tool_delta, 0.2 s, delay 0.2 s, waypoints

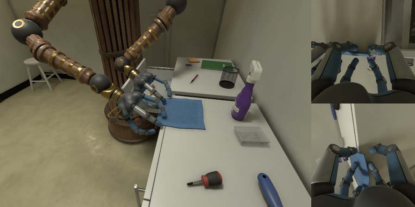R 4 427 455, 83 46 -33, -4 63 78, 54, tips 0 -38 179, 40 0 179, 0 36 179, -37 0 179. L 35 422 609, 74 45 -50, 13 63 76, 49, tips 0 34 179, 35 0 179, 0 -35 179, -37 0 179. Camera 1223, 0 59 81, 100 1 0

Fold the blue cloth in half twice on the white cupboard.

R500500500500500500485t500507500i494500500m500490499r508500499 L499499501500500500483t500492499i492500499m500510500r508500500
